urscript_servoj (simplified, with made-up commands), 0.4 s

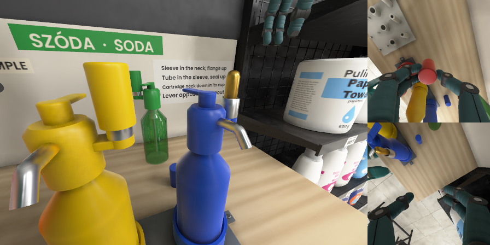R joints 108 62 -69 87 107 -103 63, 497 -194 367, 0 1 -100, 98 -18 0, 59, tips 0 -39 145, 12 38 147, -12 37 147. L joints 111 94 -101 119 -76 76 36, 390 340 231, 0 0 -100, 99 -14 0, 25, tips 0 21 144, 12 -21 146, -12 -21 146. Torso joints 471. Base. Camera 200 -1 299, 93 -1 -37, -1 -100 0
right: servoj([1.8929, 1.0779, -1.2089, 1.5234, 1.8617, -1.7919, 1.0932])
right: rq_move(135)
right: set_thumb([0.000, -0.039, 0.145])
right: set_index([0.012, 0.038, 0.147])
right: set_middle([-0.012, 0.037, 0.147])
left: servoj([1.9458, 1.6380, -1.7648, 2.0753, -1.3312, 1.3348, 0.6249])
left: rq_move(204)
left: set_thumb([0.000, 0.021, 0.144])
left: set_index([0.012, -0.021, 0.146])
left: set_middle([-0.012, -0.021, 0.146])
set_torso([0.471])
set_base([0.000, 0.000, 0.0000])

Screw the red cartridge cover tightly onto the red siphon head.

right: servoj([1.8881, 1.0763, -1.2108, 1.5215, 1.8606, -1.7891, 1.0910])
right: rq_move(134)
right: set_index([0.012, 0.037, 0.147])
right: set_middle([-0.012, 0.038, 0.147])
left: servoj([2.1485, 1.5832, -1.7163, 2.1681, -1.1774, 1.4654, 1.3296])
left: rq_move(234)
left: set_thumb([0.000, 0.001, 0.136])
left: set_index([0.012, -0.006, 0.141])
left: set_middle([-0.012, -0.005, 0.140])
